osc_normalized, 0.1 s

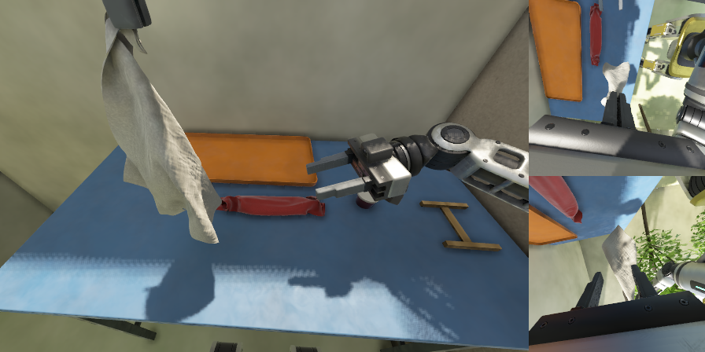R 366 -80 208, -15 95 -26, -99 -16 0, 50. L 321 121 442, 0 0 -100, -99 11 0, 3. Base. Camera 121 4 460, 70 3 -71, 4 -100 0

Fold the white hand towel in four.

[0.000, 0.000, 0.000, 0.000, 0.000, 0.000, 0.09, 0.000, 0.000, 0.000, 0.000, 0.000, 0.000, 0.90, 0.000, 0.000, 0.000]
